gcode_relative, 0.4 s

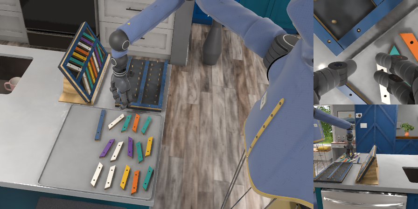R 728 -356 997, -1 -1 -100, -74 68 0, 27, tips 0 -25 177, 15 24 178, -15 24 178. Base. Camera 483 885 2149, 4 -74 -67, -99 -11 6

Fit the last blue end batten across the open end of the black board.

G91 G1 X29.8 Y25.7 Z-1.1 A0.1 B-0.2 C16.9 S26.4
